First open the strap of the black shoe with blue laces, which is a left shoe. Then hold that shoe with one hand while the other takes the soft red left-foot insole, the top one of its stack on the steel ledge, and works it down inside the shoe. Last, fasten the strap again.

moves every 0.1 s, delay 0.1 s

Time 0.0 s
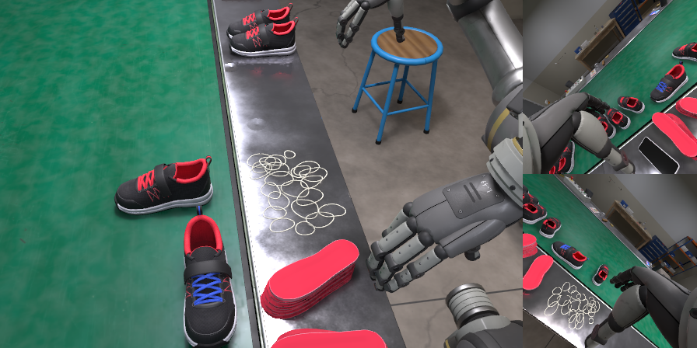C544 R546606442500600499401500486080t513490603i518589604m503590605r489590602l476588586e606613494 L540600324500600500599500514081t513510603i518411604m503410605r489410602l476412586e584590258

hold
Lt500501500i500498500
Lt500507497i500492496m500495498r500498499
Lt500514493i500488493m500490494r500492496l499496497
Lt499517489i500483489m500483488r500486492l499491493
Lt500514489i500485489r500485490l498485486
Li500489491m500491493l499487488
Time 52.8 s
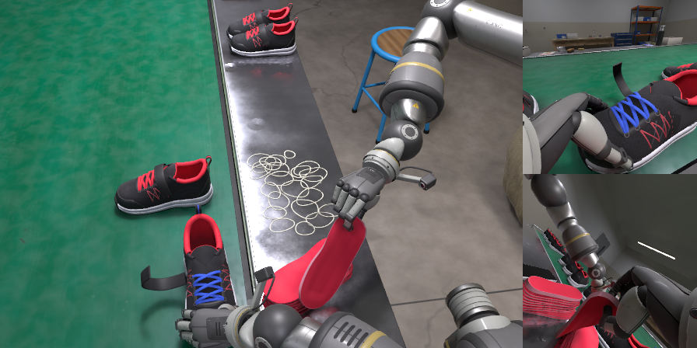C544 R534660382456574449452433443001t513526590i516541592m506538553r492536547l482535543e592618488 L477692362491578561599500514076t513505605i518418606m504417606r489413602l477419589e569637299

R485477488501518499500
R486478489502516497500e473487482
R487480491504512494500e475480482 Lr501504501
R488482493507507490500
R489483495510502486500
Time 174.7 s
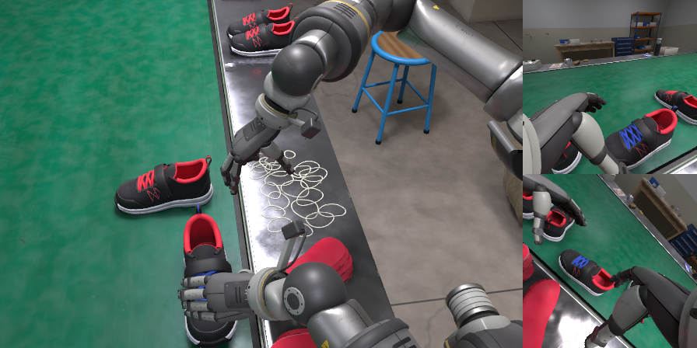C544 R499645397521598504404521480080t513490603i520589604m505590605r492533555l482533550e558602466 L486657355491579561599501514081t512522597i517400598m503400599r489399596l477403578e563634269

hold
hold
L500500500
hold
hold
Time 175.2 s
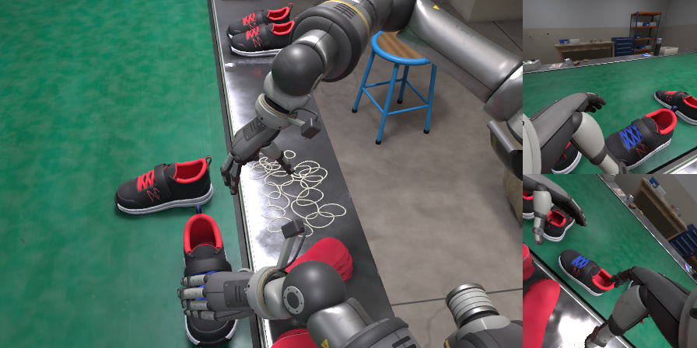C544 R499645397521598504404521480080t513490603i520589604m505590605r492533555l482533550e558602466 L486657355491579561599500514081t512522597i517400598m503400599r489399596l477403578e563634270

hold
hold
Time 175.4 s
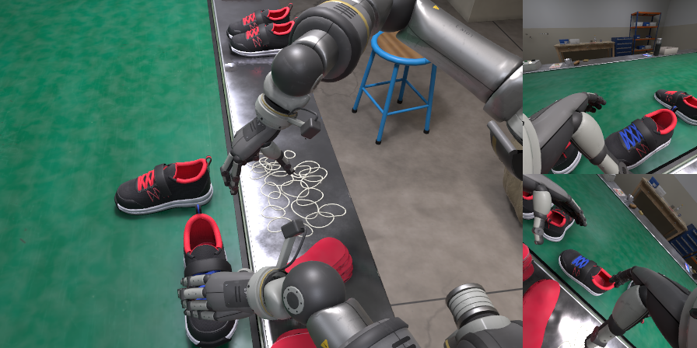C544 R499645397521598504404521480080t513490603i520589604m505590605r492533555l482533550e558602466 L486657355491579561599500514081t512522597i517400598m503400599r489399596l477403578e563634270

hold
hold
hold
hold
hold
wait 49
done
